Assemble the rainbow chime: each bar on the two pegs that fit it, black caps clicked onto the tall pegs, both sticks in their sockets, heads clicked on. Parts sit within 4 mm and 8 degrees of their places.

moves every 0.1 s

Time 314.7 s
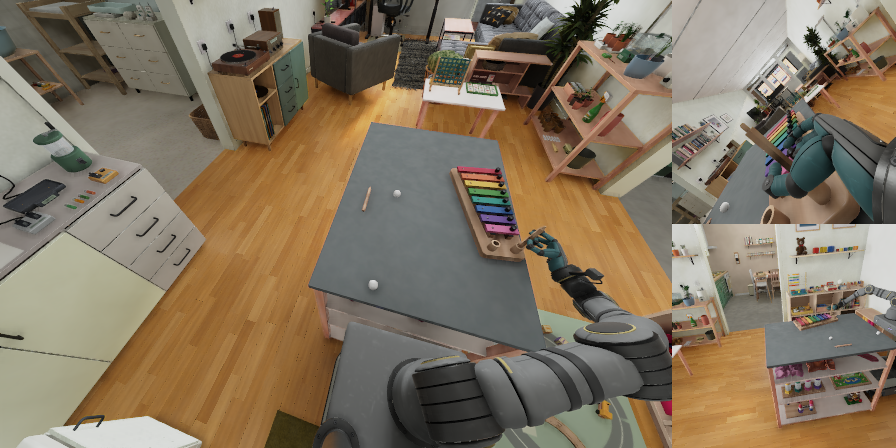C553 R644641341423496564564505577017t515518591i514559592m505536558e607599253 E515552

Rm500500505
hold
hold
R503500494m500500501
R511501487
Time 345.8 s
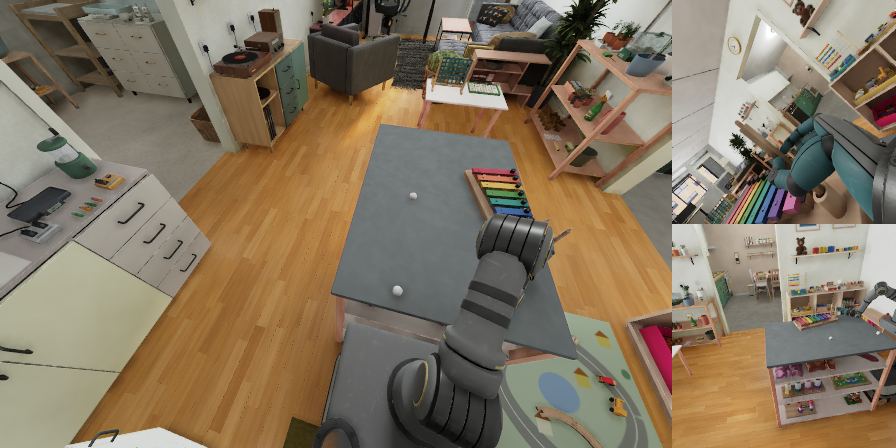C553 R644636340515486598599497484002t515528591i515547592m505537553e570579291 E515552

R500506498
hold
R500502499
hold
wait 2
R500505498
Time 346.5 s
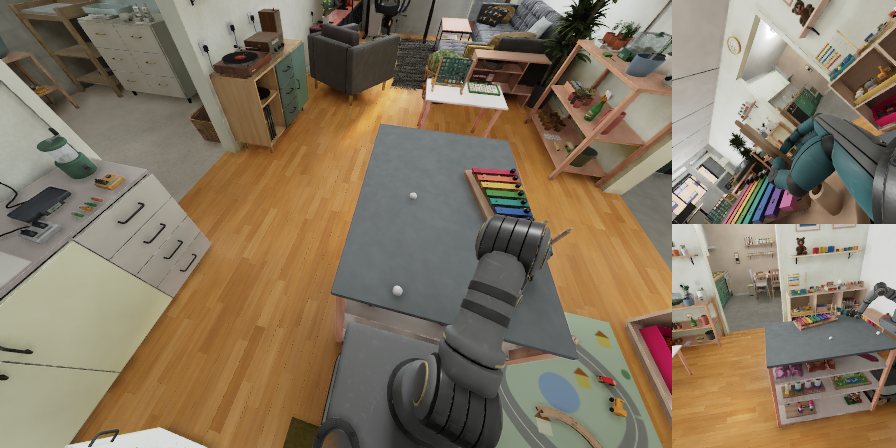C553 R644638340515486598599497484002t515528591i515547592m505537553e571580292 E515552

R500509498
R500511499
R500511499499500500500
R500509500498500500500
R500508499497500500500
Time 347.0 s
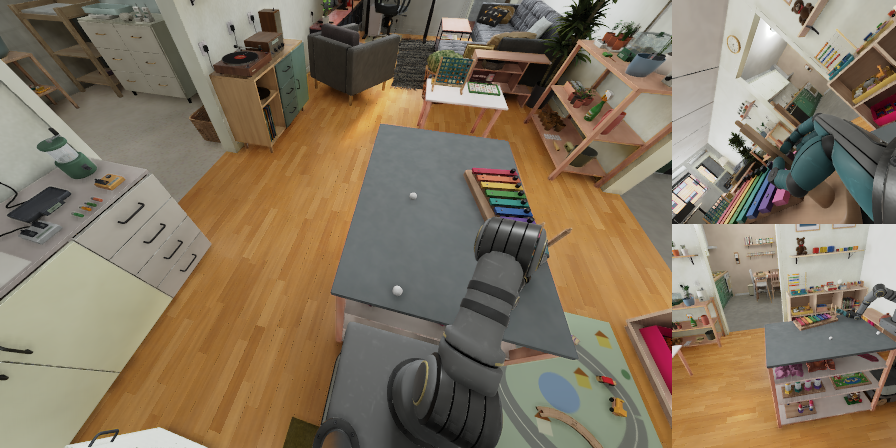C553 R644642341515487598599497484002t515528591i515547592m505537553e572583293 E515552

R500507499
R499505499
hold
R500502498
R500501498
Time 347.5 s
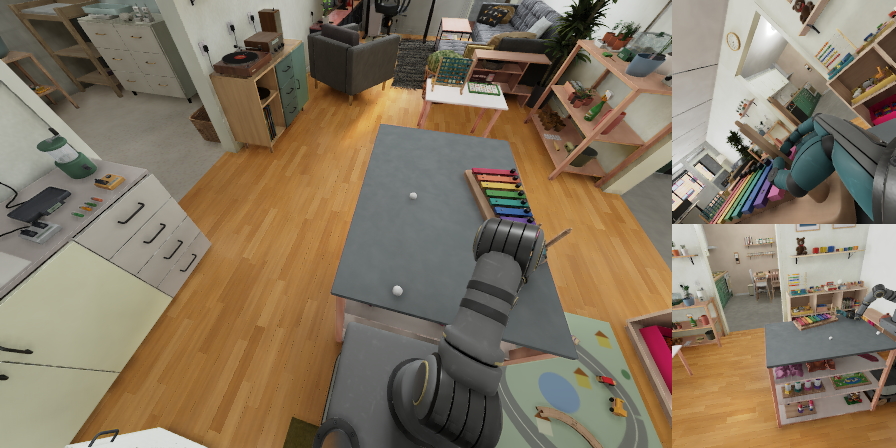C553 R644643341515489598599496484002t515528591i515547592m505537553e572584293 E515552

hold
hold
Rt500504497i501496498
Rt501500500i500499500
Rt500499500i500501500
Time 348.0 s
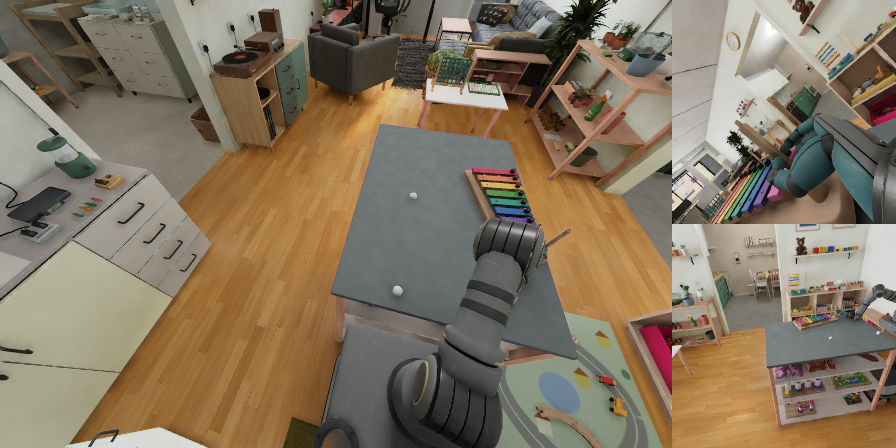C553 R644643341515489598599496484003t515527591i515547592m505537553e572584293 E515552

Rt500498500i500502500
Rt500497500i500503500
Rt499497500i499504500
Rt499493501i499509500m500499504
Rt499491500i499511499m500499506
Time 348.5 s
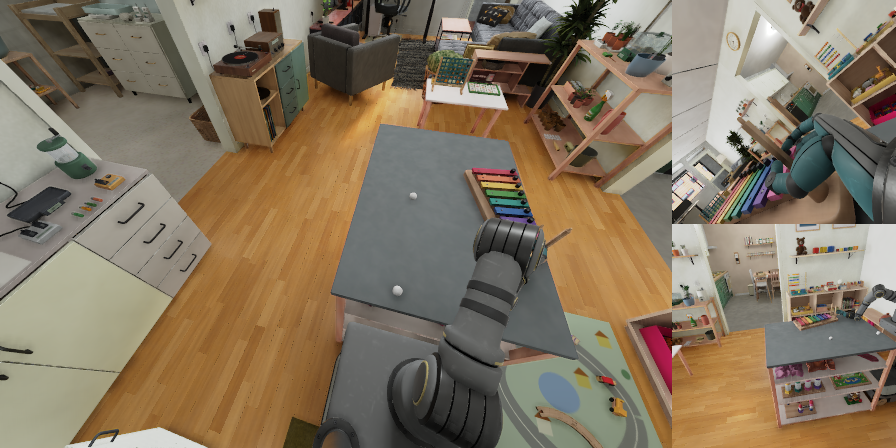C553 R644644341515489598599496484012t514521591i515555592m505537555e572584293 E515552

Rt499494500m500500507
Rt499498499m500500505
Rt500500499m500500503
Rm500500502
R499500493
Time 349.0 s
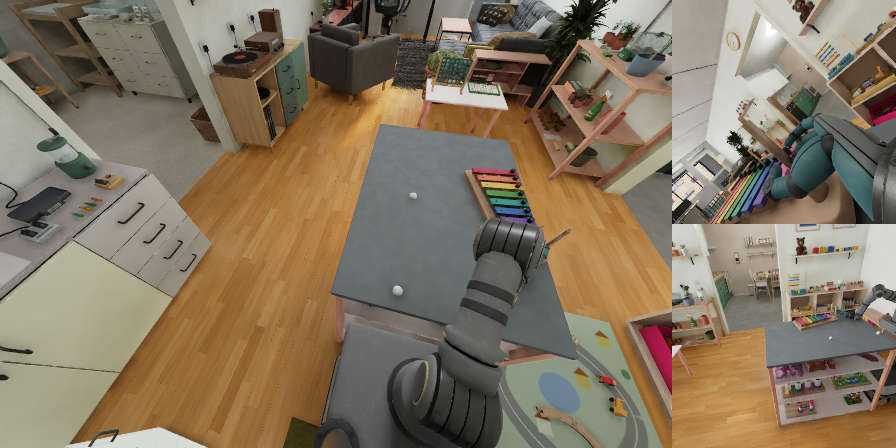C553 R644644341515489598599496484019t514517590i514561591m505536562e572584293 E515552

R497499483
R496487478498502501500
R495465482496506501500
R491447493493507502500
R486438505490504501500
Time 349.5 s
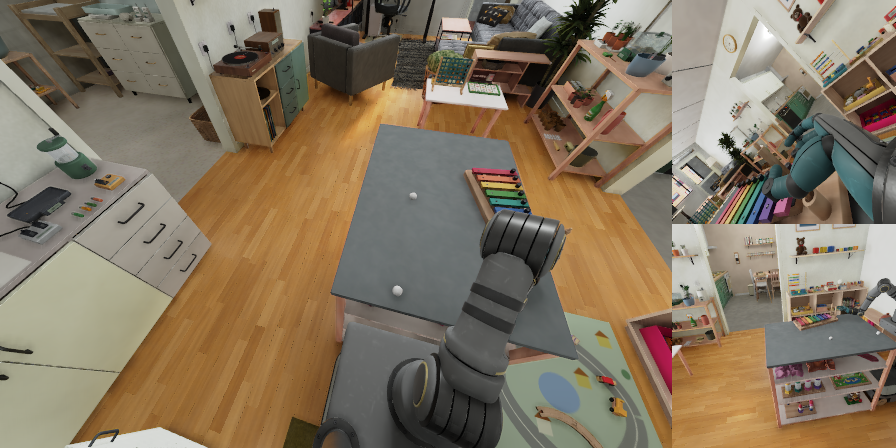C553 R642632336521495598598497478019t514517590i514561591m505536562e568573288 E515552

R480445516486500500500e463454468
R474458525484495499500e467467472
R476474523486495499500e477481483
R484486515491496499500e489494494
Re497502505
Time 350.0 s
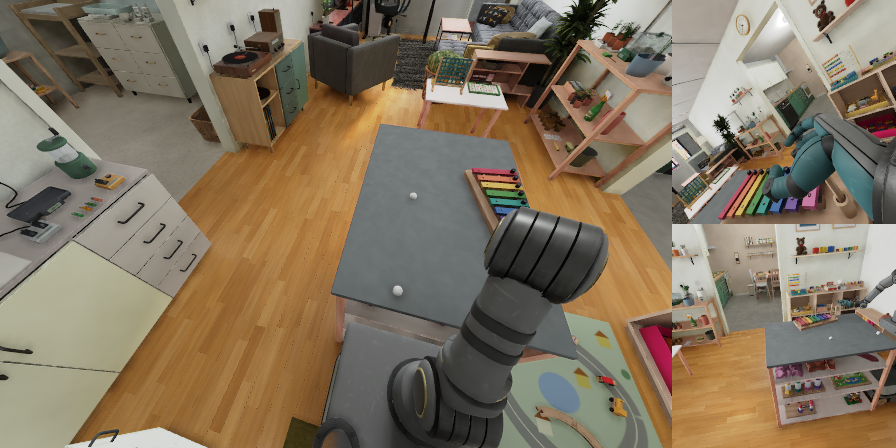C553 R633618344517513598598493484019t514517590i514561591m505536562e555556274 E515552

R499499499499499500500
R500500498
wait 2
Rt500500501i499501502m500500501
Rt500496507i500507509m499501510
Rt501486513i501517513m498512529
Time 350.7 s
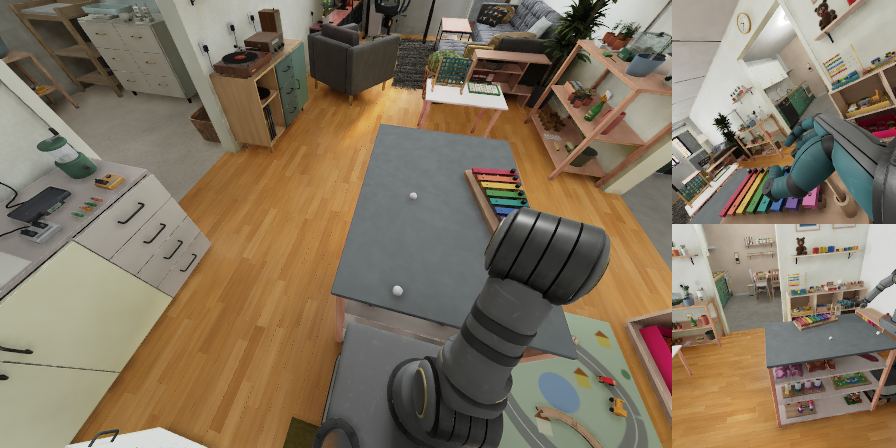C553 R633618344516513598599493485021t514516593i513564595m505536565e555556273 E515552

Rt501477512i503523510m499531539
Rt501477505i506519503m501548530
Rt498486500i505509500m502536514
Ri503503500m501524502
Ri501501500m500511499
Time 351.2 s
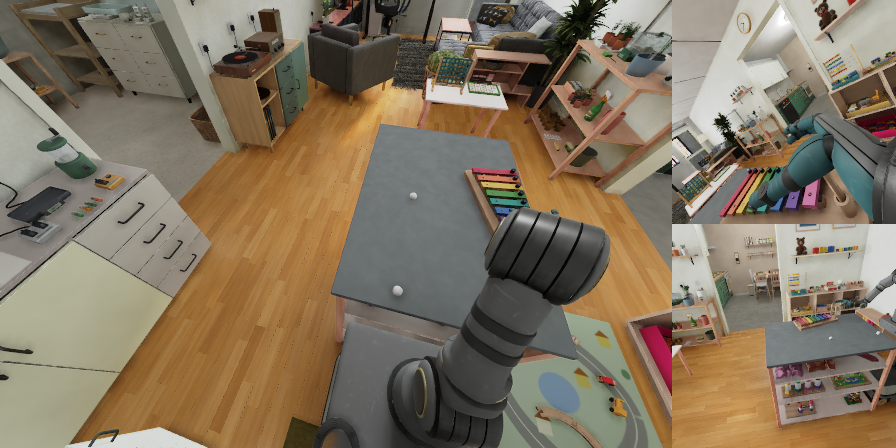C553 R633618344516513598599493485081t513490603i519589604m505583606e555556273 E515552

Rm500506499
hold
R498497501499499500500t500509501i500494501m500494500
R494491506497498500500t500515501i500488501m500488500
R485490515492495499500t500514500i501487500m500488500
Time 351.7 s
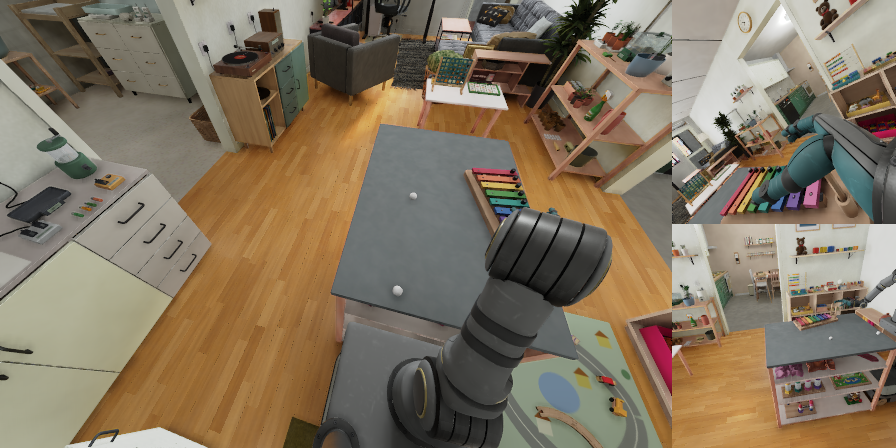C553 R633617345515514598599493485072t513498605i519582606m505583605e555555272 E515552

R474497527485491498500t500511500i501490500m500488500
R466507535478487496500i500489500m500488500
R463514540473485494500t500507500i500495500m500490500
R464517539470483492500t500506500i500496500m500495500
R465518538470482490500t500501500i500499500m501500500
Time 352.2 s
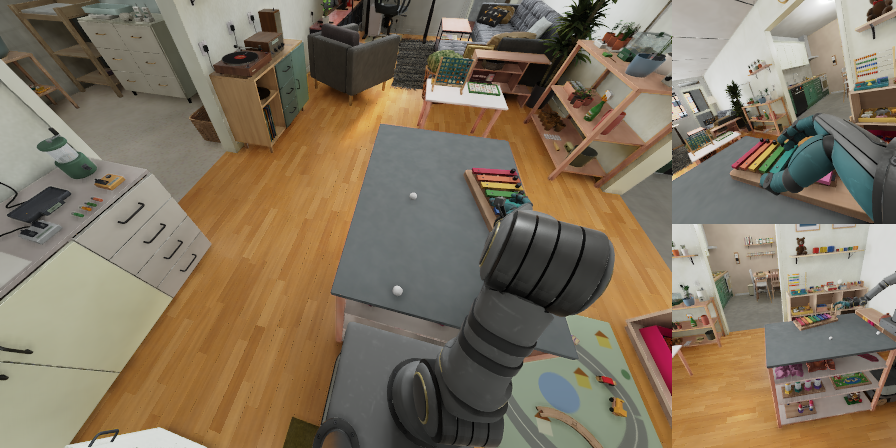C553 R619620360500544590599486507044t513511604i520568605m505567605e550553270 E515552

R467518536471481489500t500504500i500497500m500498500
R467518535472480488500t500501500i500498500m500498500
R468517534473480487500t500503500
R468517533473479487500t500508499i500496499m500496499
R467518534474478486500t499500500i500499500m500499500
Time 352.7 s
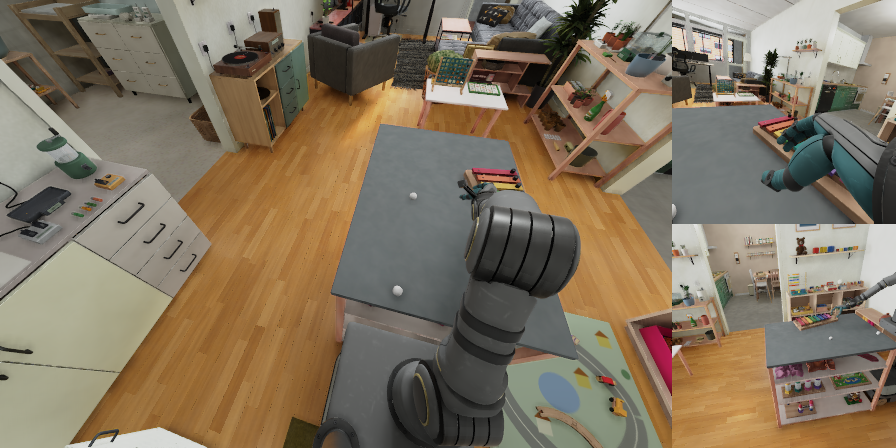C553 R605630375488578562588480543037t513516604i520565605m505564605e549556275 E515552

R467518534475477486500t500498500m500501500
R467518535477476486500
R466518536478476487500
R465519537479475487500
R461523538480473488500
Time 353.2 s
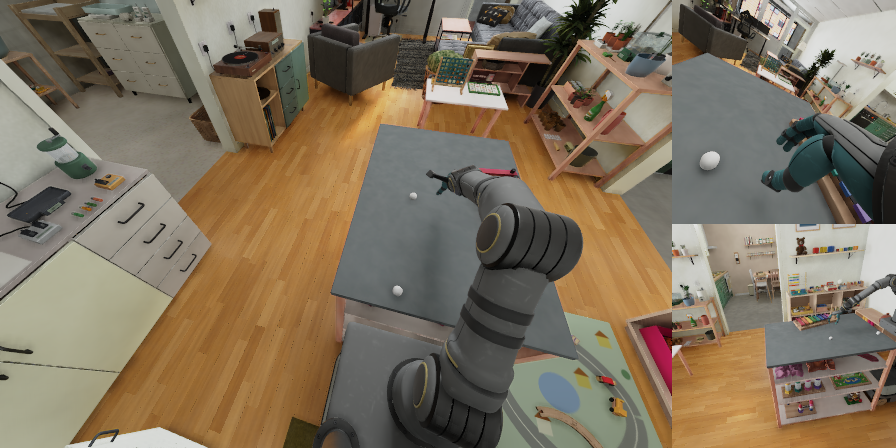C553 R591638391491596526563486576039t513514604i520565605m505565605e561564283 E515552

R461525536482474489500
R465527531485477491500
R473527521489482494500
R482525510492487496500
R490518502495493498500
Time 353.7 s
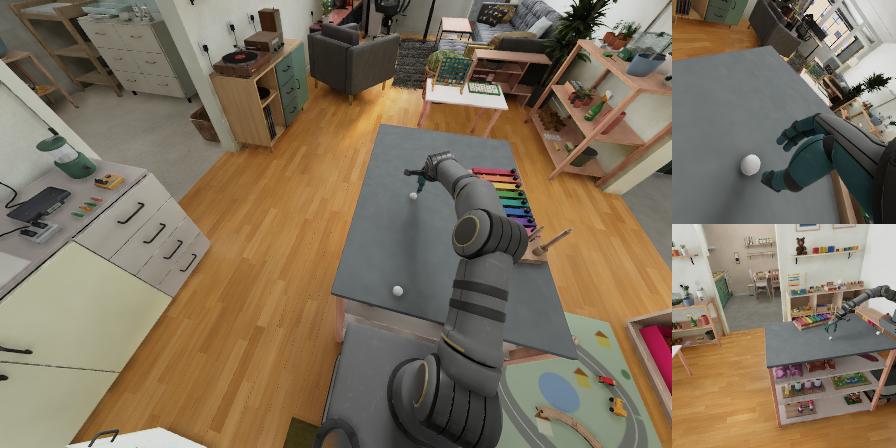C553 R579649403499600502535499594039t513514604i520565605m505565605e564583296 E515552

hold
hold
R498500495501499500500
hold
hold
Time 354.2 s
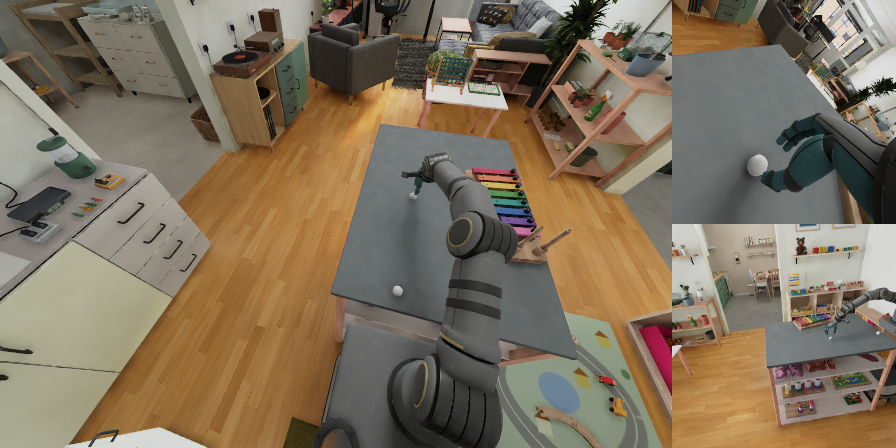C553 R578652404500600499532501595039t513514604i520565606m505565605e564586298 E515552

hold
R497507494
R495515495
R495521495
R496520495
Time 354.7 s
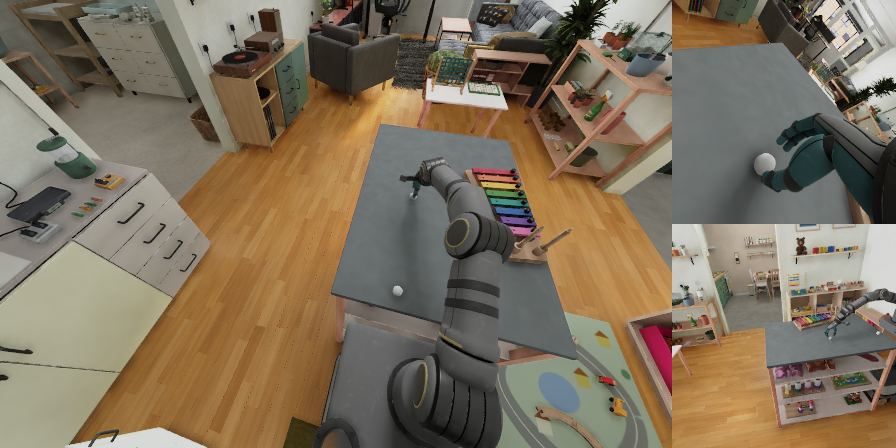C553 R577656404500600500532501595039t513514604i520565606m505565605e563587299 E515552

R498517494
R498513494
R498509495
hold
hold
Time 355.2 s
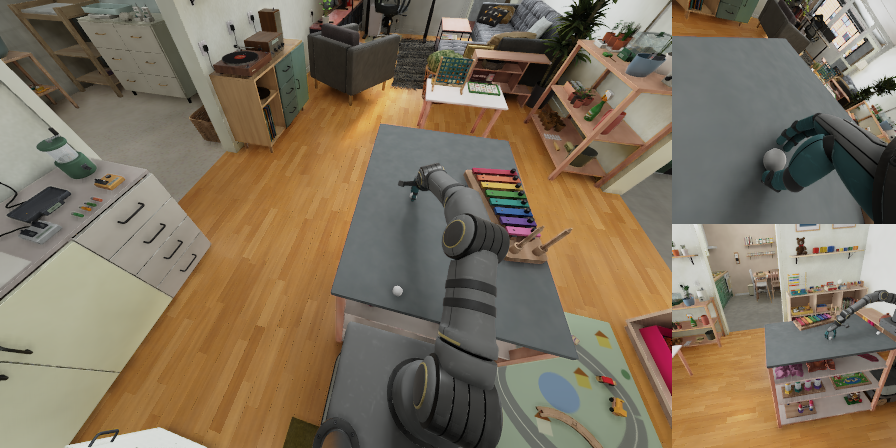C553 R577661404500600500532501595039t513514604i520565605m505565605e563590300 E515552

hold
Rt500503500i500497500m500498500
Rt500505500i500495500m500495500
Ri500495500
Rt500504500i500494500m500495500
Rt500504500i500494500m500495500
Rt500504500i500494500m500495500
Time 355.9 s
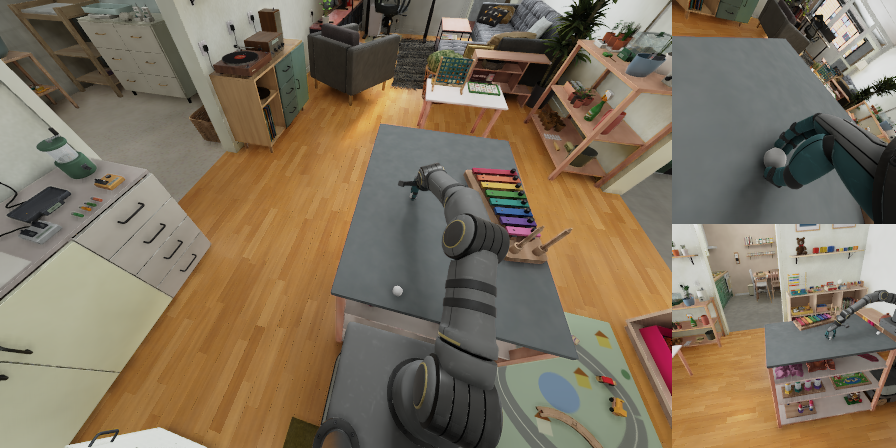C553 R577661404500600500532500595026t513519604i520557606m505558605e563590300 E515552

Rt500504500i500494500m500495500
Rt500499500i500499500m500495500
Rt500504499i499497499m500499500
Rt501512497i499495498m500498498
Rt501518495i499492497m500495497
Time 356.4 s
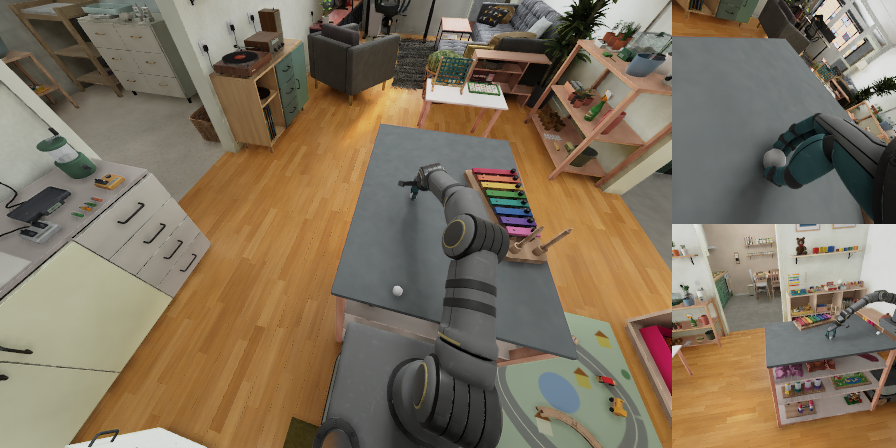C553 R577661404500600500532500595023t513520604i520555606m505555605e563590300 E515552

Rt501518495i499491497m500494497
R498498494m500493498
R499490494500501500500t502516496
R502480492500503500500
R512470484501507500500
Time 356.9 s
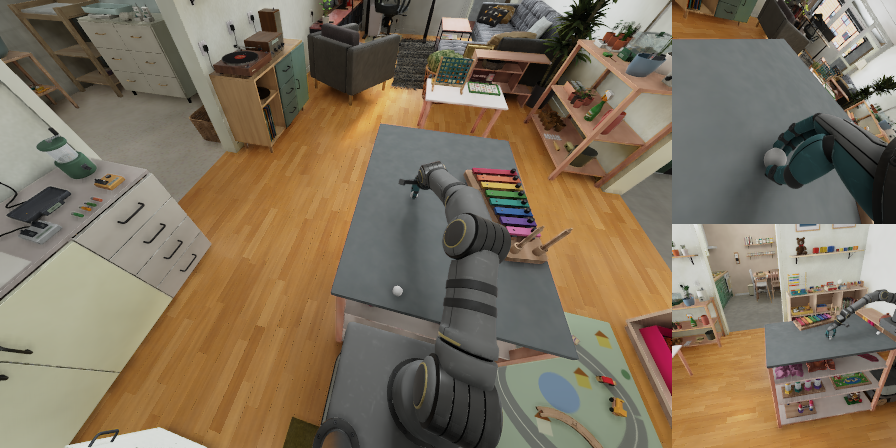C553 R578658404500600499533501594021t513521604i521555605m506555605e563588299 E515552

R524465475501511500500
R536465466501515500500
R544469461500518500500e511485486
R548473458500520500500e511487487
R550475457500521500500e511490488
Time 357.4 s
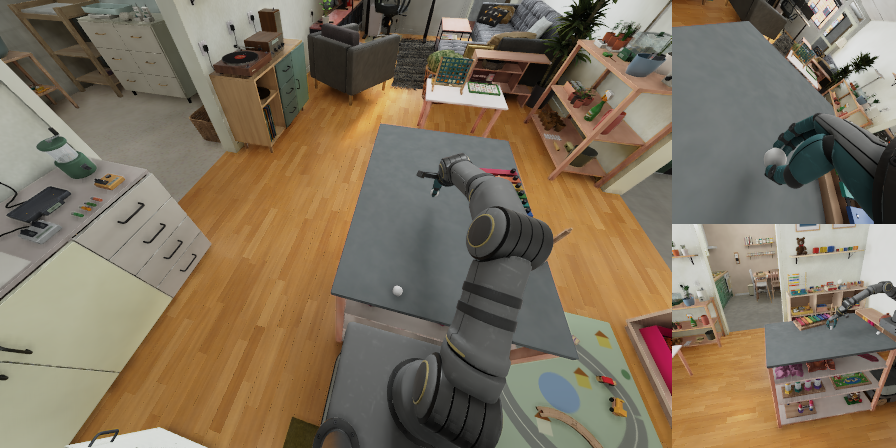C553 R593645392499600500553500585021t513521604i521555605m506555605e566573289 E515552

R551476457500521499500
R551476457500522499500
R550477457499522500500
R550476457499523500500
R551476456499523500500
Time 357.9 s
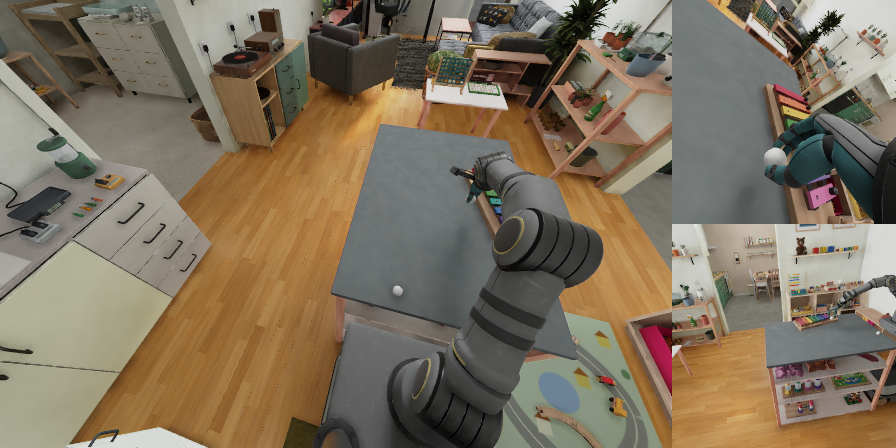C553 R615634374500600500577500563021t513521604i521555605m506555605e567565280 E515552

R550476457500523500500
R550476457500522500500
R550477457500522500500
R550477457500521500500
R550477456500521499500
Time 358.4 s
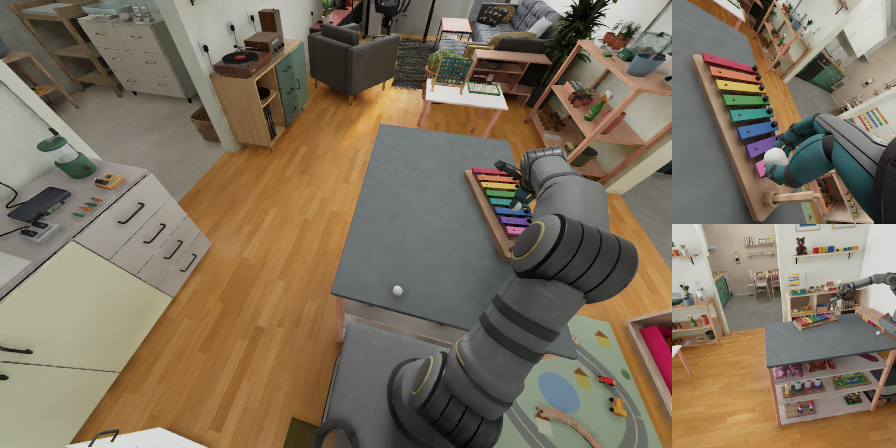C553 R636624357499600500594500534021t513521604i521555605m506555605e569562275 E515552

R550477456500520499500
R549479457500519500500
R545484460500517500500
R538490465500514500500
R527500474500510500500
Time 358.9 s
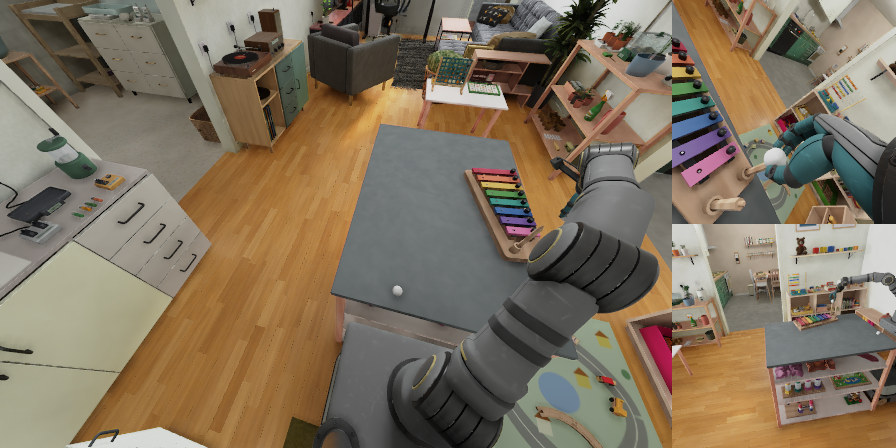C553 R657615340500600500600500508021t513521604i521555605m506555605e575564273 E515552

R516507483500506500500
R507509491
hold
hold
R498501497500500499500
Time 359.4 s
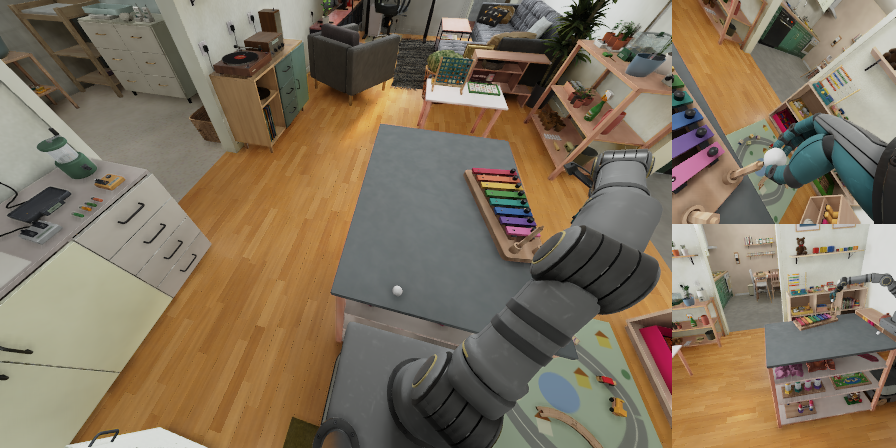C553 R661617337499600500600501502021t513521604i521555605m506555605e577566274 E515552

hold
hold
R498504497
R498506498
R498508498
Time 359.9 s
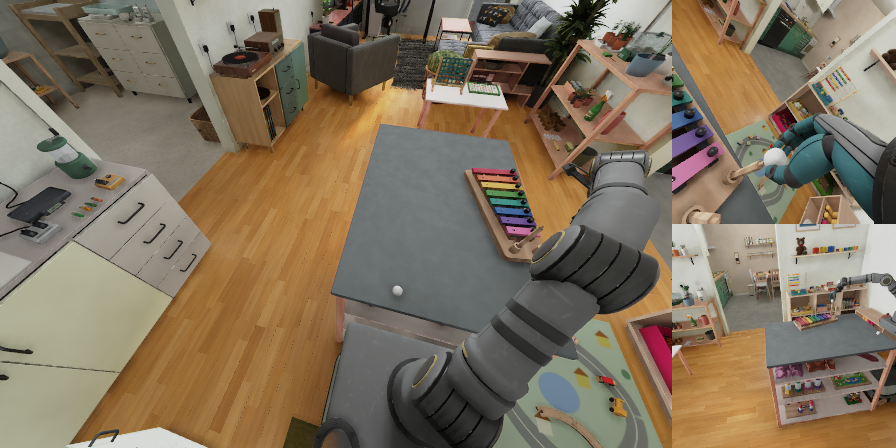C553 R661618337500600500600500502021t513521604i521555605m506555605e577566274 E515552

R499508498
R499508497
R499508497
R498507497
R498506497
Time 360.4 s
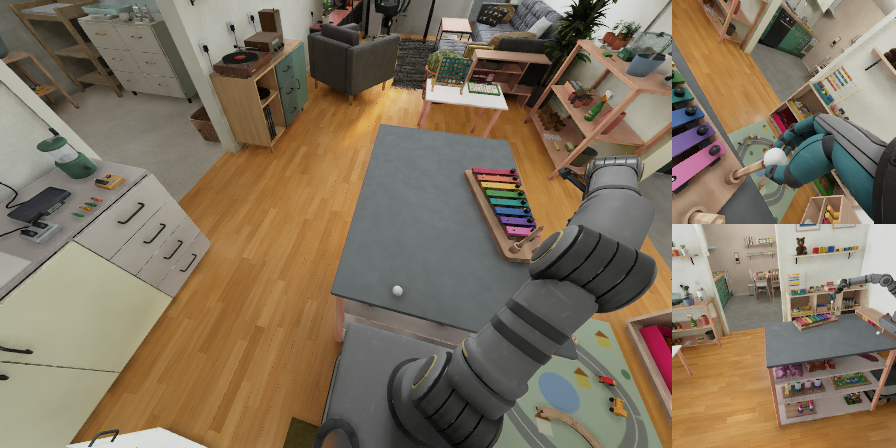C553 R661621337500600500600500502021t513521604i521555605m506555605e577566274 E515552

R498504497
hold
hold
R498505497499494500500t503519494i498490497m499491496
R498506498499487500500t504526490i497486495m499488494
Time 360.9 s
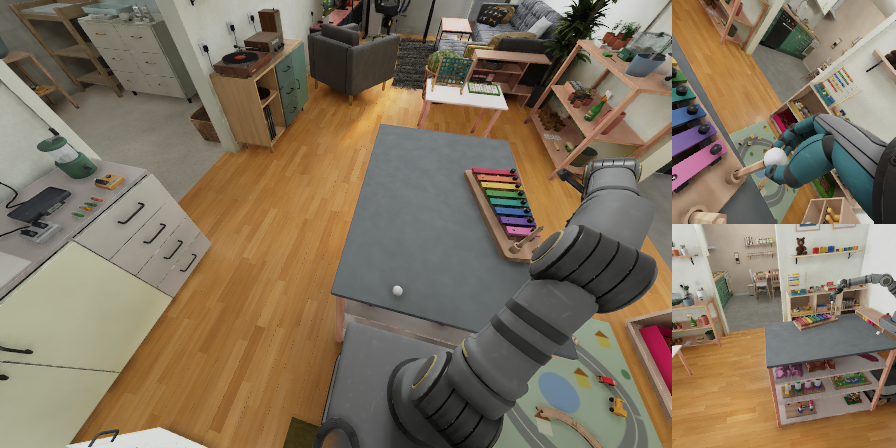C553 R661622337500600500600500506020t513522604i520555605m505554604e577566274 E515552

R499507498500480500500t504527489e512508497
R499508498500477500500t503527490i498485495m500488495e514508494
R499508497500477500500i498484495
R499508497500476501500
R499509497500476501500
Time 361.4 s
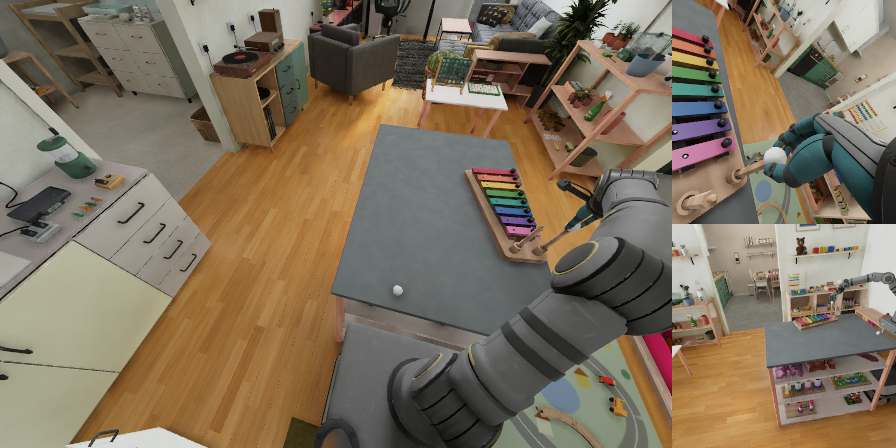C553 R662622337501600500593499538020t515522604i521554605m506554604e580563268 E515552

R500510497500476501500t501527490
R499510497500476501500
R499510497500477501500
R499509497500478501500
R500506497500481500500
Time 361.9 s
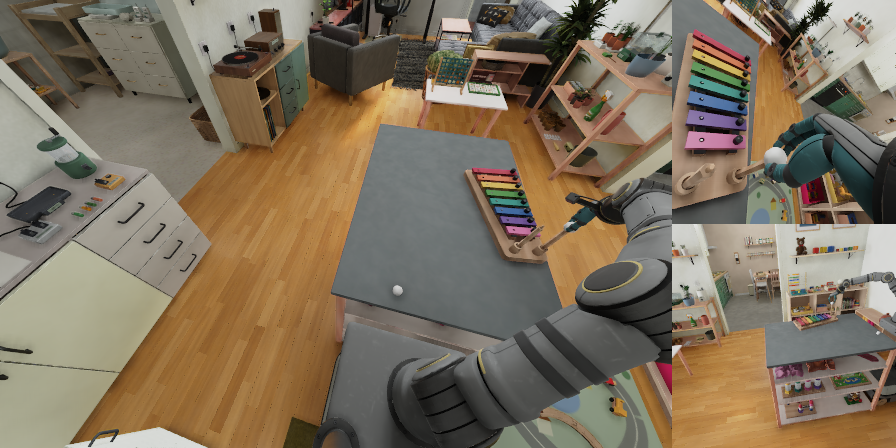C553 R661624338501600500575499566020t515522604i520554605m506554604e585564261 E515552

R499503496500487501500t500527490
R499501496
R499500496
hold
hold
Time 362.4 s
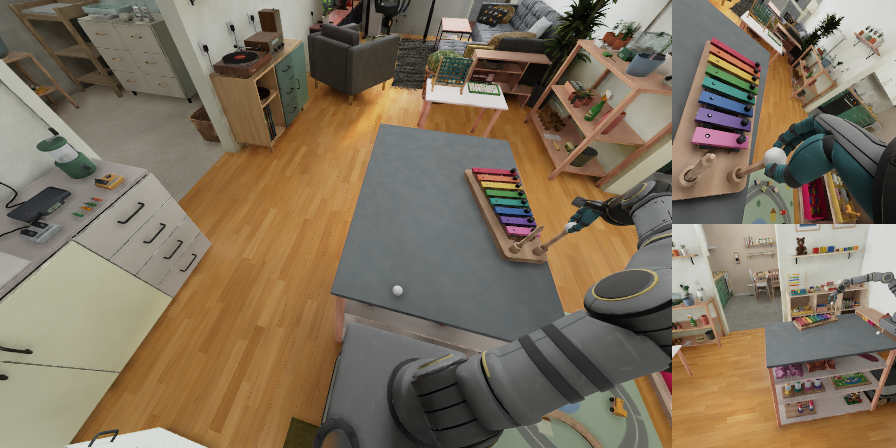C553 R661623337500600500569500572020t514522604i521554606m506554604e586565259 E515552

hold
Rt500520494i498489497m499491497
Rt500507498i499496499m500497499
Rt500499500i500501500m500501500
Ri500501500
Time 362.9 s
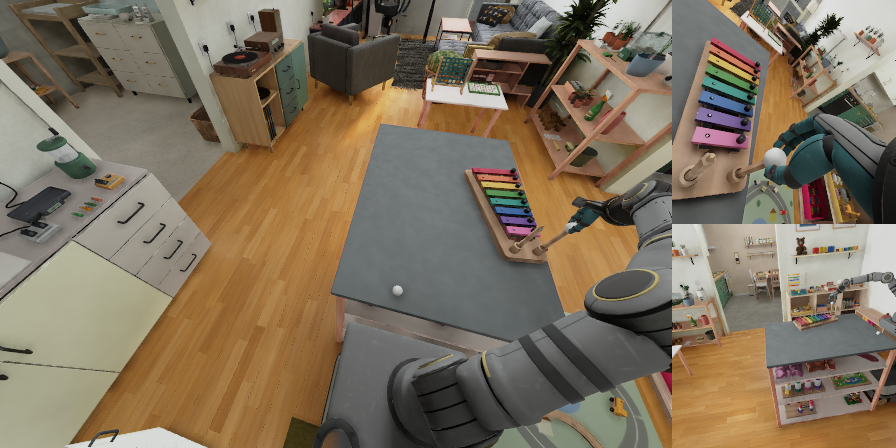C553 R661623337500600500569500572024t513520604i521556606m506556605e586565259 E515552

Rt500499500i500502500m500502500
Rt500498500i500502500m500502500
Rt500495500i500507500m500506500
Rt500494500i500508499m500508500
Rt500496500i499506499m500505500
Rt500499500i499502500
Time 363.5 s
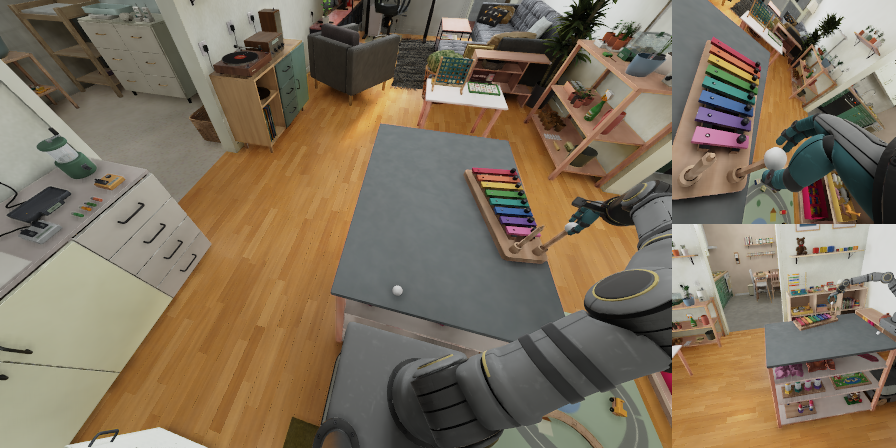C553 R661623337500600500569500572037t513514604i520564605m506563605e586565259 E515552

R498499498m500501500
R498490498
R496480497500498500500
R483474493500490500500
R466477488501481500500
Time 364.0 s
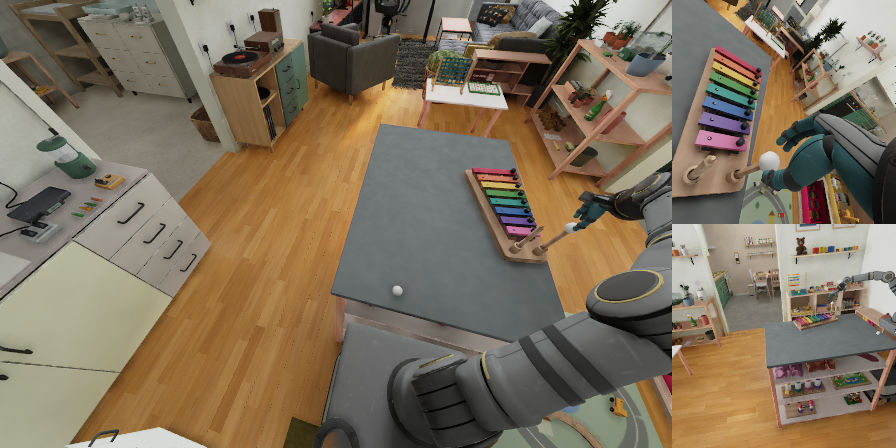C553 R659617336500600499565500576037t513514604i520564606m506564605e585564258 E515552

R450490484501473500500
R440503482501468500500
R437513481500464500500
R436517481500463501500t499500500e500497477
R438518481500462501500
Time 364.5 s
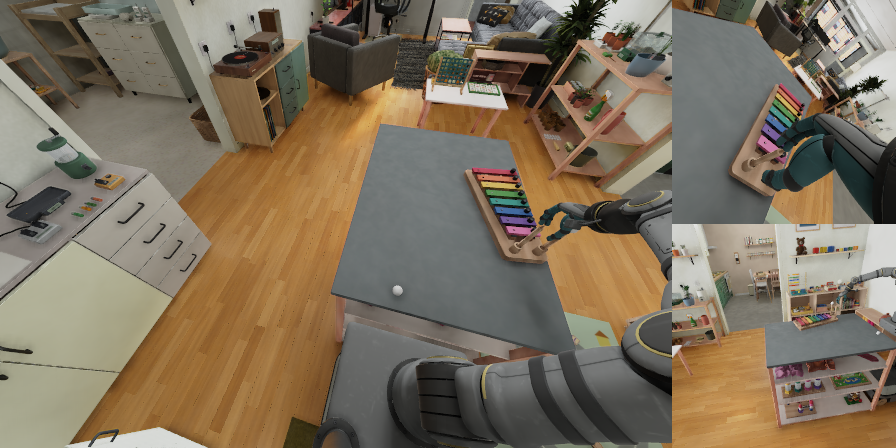C553 R634620330501600500522500598037t513514604i520564606m506564605e577556245 E515552

R440517481500462501500
R441517481500462501500
R442516482500463501500
R443516482501463501500
R444516483501462501500
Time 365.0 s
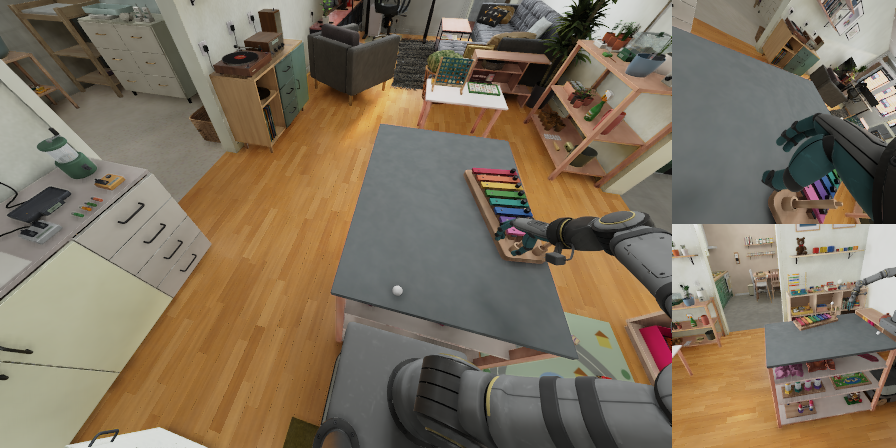C553 R610627324501600500468501595037t512514604i520564606m506564605e577555235 E515552

R444516483500462501500e521514497
R444516483500462501500
R444516482500463501500
R444516482500463501500
R443516483500463501500
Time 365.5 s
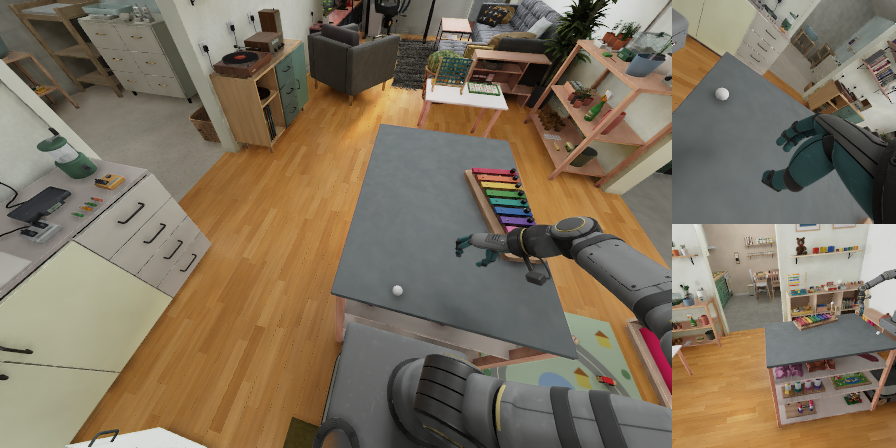C553 R586634318501600500423501563037t512514604i520564606m506564605e581559231 E515552

R443516483500463501500
R441517483500463501500
R441518482500464500500
R439519482500464500500
R439520481500465500500
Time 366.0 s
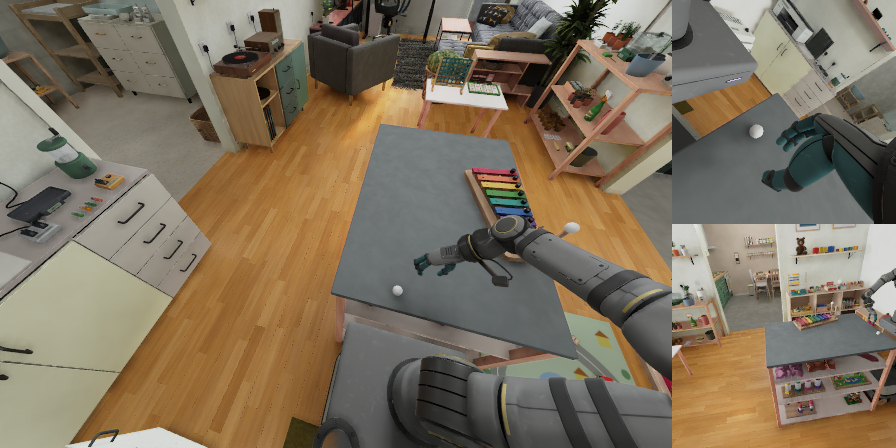C553 R561642312501600500401501513037t512514604i520564606m506564605e585562235 E515552

R444521483500469501500
R454522485500474501500
R469521490500482501500
R482519493500488500500
R493513496
